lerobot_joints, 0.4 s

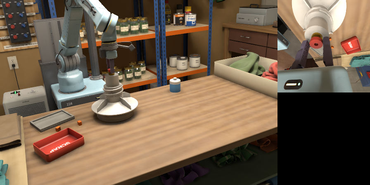R joints -18 25 -10 91 -16 75 78, 567 101 213, 1 0 -100, 100 -3 1, 35. Torso joints 449. Base. Camera 1591 -224 521, -86 37 -37, 42 91 -6
{"j1.pos": -18.2, "j2.pos": 25.4, "j3.pos": -9.9, "j4.pos": 90.7, "j5.pos": -16.4, "j6.pos": 75.5, "j7.pos": 77.7, "grip.pos": 48, "t1.pos": 448.6, "forward.pos": 0.0, "left.pos": 0.0, "turn_left.pos": 0.0}

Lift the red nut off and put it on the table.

{"j1.pos": -25.7, "j2.pos": 25.3, "j3.pos": -22.3, "j4.pos": 92.6, "j5.pos": -10.5, "j6.pos": 75.4, "j7.pos": 121.6, "grip.pos": 48, "t1.pos": 448.6, "forward.pos": 0.0, "left.pos": 0.2, "turn_left.pos": 0.0}
